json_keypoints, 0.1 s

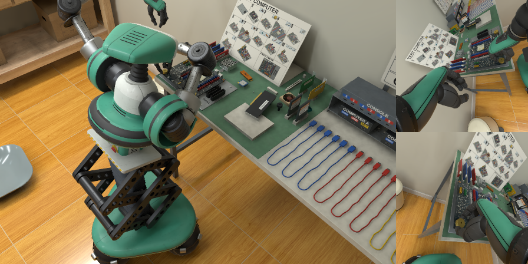R 358 201 885, 0 -1 -100, 95 -32 0, 8, tips 16 31 123, 15 64 125, 6 45 62, -10 43 56, -22 42 51. L 455 365 1025, 1 0 -100, -49 87 0, 13, tips 15 -33 125, 24 -61 126, 7 -61 126, -10 -41 66, -21 -39 59. Base. Camera -416 -951 1964, 44 51 -74, 76 -65 -1
{"right": {"points": [357.7, 202.0, 1004.9, 344.6, 205.8, 884.9, 371.4, 196.8, 885.0], "thumb": [15.8, 31.2, 123.5], "index": [15.1, 63.7, 125.4], "middle": [6.4, 45.1, 62.4], "ring": [-10.2, 42.6, 55.9], "little": [-22.1, 41.6, 50.8]}, "left": {"points": [454.3, 364.7, 1144.7, 447.3, 379.2, 1024.7, 463.6, 350.3, 1024.8], "thumb": [15.4, -32.6, 124.7], "index": [24.0, -60.9, 126.1], "middle": [6.7, -60.6, 125.5], "ring": [-9.7, -40.6, 66.0], "little": [-21.4, -39.5, 59.5]}, "base": [0.0, 0.0, 0.000]}

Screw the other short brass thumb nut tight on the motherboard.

{"right": {"points": [357.0, 201.8, 1005.6, 348.1, 205.1, 885.6, 366.3, 196.9, 885.7], "thumb": [16.8, 34.2, 122.5], "index": [16.1, 59.7, 124.4], "middle": [6.4, 44.4, 63.0], "ring": [-10.6, 42.3, 55.7], "little": [-21.7, 41.6, 50.7]}, "left": {"points": [454.0, 364.4, 1144.8, 446.9, 379.1, 1024.7, 463.5, 349.7, 1024.9], "thumb": [15.4, -32.2, 124.7], "index": [24.0, -60.8, 126.1], "middle": [6.8, -59.9, 125.6], "ring": [-9.7, -40.6, 66.1], "little": [-20.9, -39.5, 59.2]}, "base": [0.2, 0.1, 0.000]}
